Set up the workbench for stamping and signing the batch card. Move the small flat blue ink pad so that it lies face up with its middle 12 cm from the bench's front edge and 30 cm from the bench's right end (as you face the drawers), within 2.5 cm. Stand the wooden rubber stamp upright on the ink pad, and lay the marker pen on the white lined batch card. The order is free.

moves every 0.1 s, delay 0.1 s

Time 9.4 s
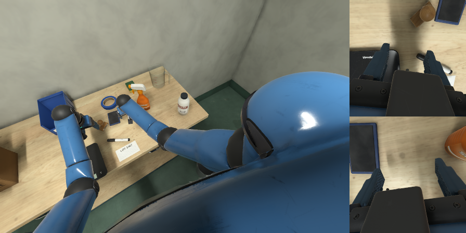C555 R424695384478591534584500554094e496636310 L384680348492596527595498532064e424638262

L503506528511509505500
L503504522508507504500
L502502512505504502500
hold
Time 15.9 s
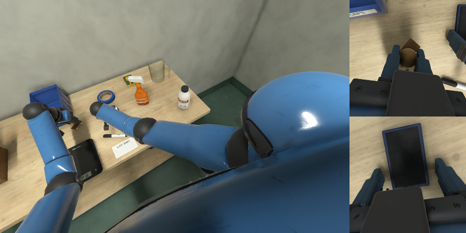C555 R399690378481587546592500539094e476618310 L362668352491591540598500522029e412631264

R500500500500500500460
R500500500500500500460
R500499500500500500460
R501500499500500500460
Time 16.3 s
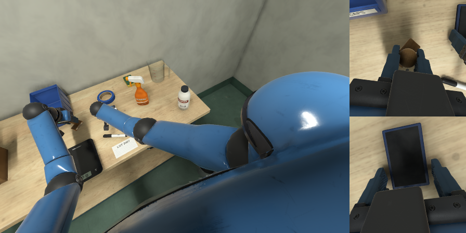C555 R399690377481587546592500539070e476618309 L362668352491591540598500522029e412631264

R500499500500500500490
R500498500500500500490
R500491500500500500490
R500483500
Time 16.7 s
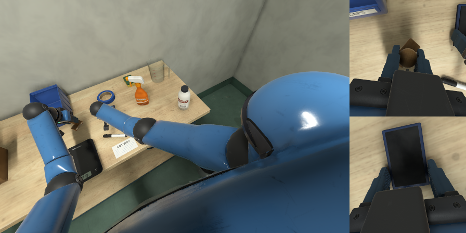C555 R399689378481587546592500539069e476619309 L362668352491591540598500522029e412631264

R500475500
R501474499
R501483499
hold
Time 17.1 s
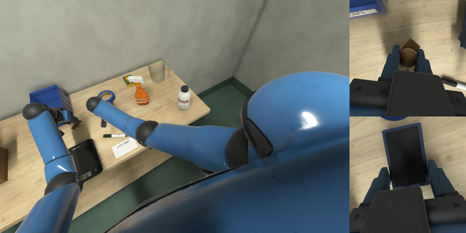C555 R399679377481587546592500539069e478622308 L362668352491591540598500522029e412631264

R500499500
hold
hold
hold
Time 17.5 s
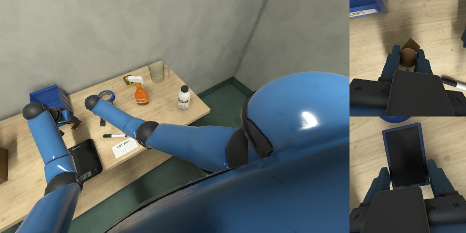C555 R399679377481587546592500539069e478621308 L362668352491591540598500522029e412631264

R511500486
R522501472
R530502464
R533501463
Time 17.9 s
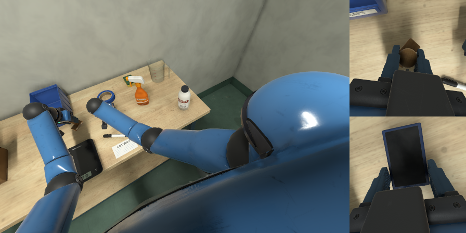C555 R405679370481587546592500539069e487634300 L362668352491591540598500522029e412631264

R537502466
R541502471
R545502481
R548502492
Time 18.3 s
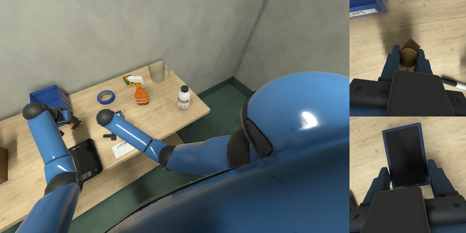C555 R422680356480587546592500539069e504648290 L362668352491591540598500522029e412631264

R549503506
R547503516
R545505522
R542509523
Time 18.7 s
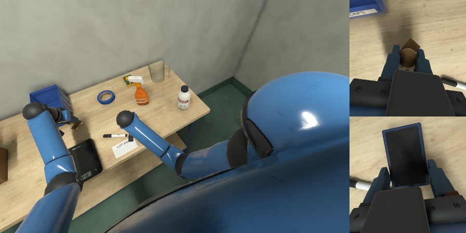C555 R442681359480587546592500539069e517653287 L362668352491591540598500522029e412631264

R531514518
R520517511
R510516505
R503512501
